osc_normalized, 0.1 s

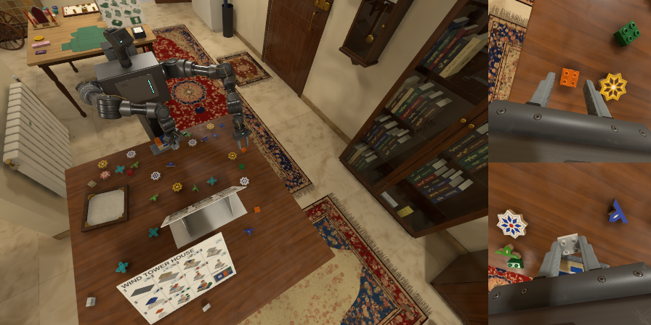R 478 42 87, 1 0 -100, 59 -81 0, 31. L 660 452 56, 34 3 -94, 10 -100 0, 48. Base. Camera 1394 -21 1156, -46 31 -83, 49 87 5

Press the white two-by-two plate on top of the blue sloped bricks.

[-0.033, -0.012, 0.007, -0.004, 0.001, 0.207, 1.00, 0.000, 0.000, 0.000, 0.000, 0.000, 0.000, 0.12, 0.000, 0.000, 0.000]
